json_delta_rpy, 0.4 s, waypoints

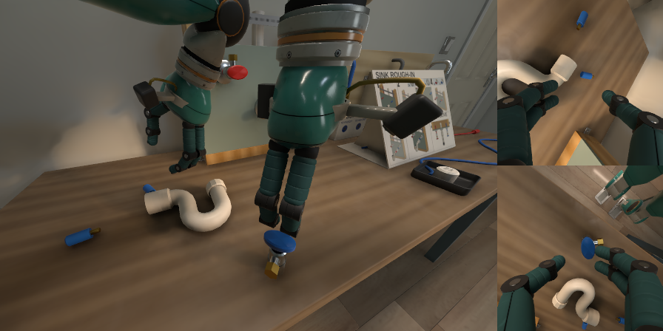R 335 -110 122, 1 -1 -100, -73 69 -1, 40, tips 0 -29 145, 12 28 147, -12 28 146. L 516 61 129, 20 49 -85, 62 61 50, 59, tips 0 39 145, 12 -38 147, -12 -37 146. Base. Head -14 30. Camera 196 -21 266, 84 -21 -50, -24 -97 0

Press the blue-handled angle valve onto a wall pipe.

{"right": {"position": {"x": -4.9, "y": 12.8, "z": -18.5}, "rotation": {"roll": 0.2, "pitch": -0.1, "yaw": 5.7}, "thumb": {"thumb_x": 0.0, "thumb_y": 0.1, "thumb_z": 0.7}, "index": {"index_x": 0.0, "index_y": 0.4, "index_z": 0.2}, "middle": {"middle_x": 0.0, "middle_y": 0.7, "middle_z": 0.2}}, "left": {"position": {"x": -8.6, "y": 25.6, "z": -35.6}, "rotation": {"roll": 1.6, "pitch": 27.1, "yaw": -21.8}, "thumb": {"thumb_x": 0.0, "thumb_y": 0.7, "thumb_z": 0.5}, "index": {"index_x": 0.0, "index_y": 0.1, "index_z": 0.1}, "middle": {"middle_x": 0.0, "middle_y": -0.2, "middle_z": -0.2}}, "base": {"forward": 0.2, "left": -0.4, "turn_left": 0.0}}
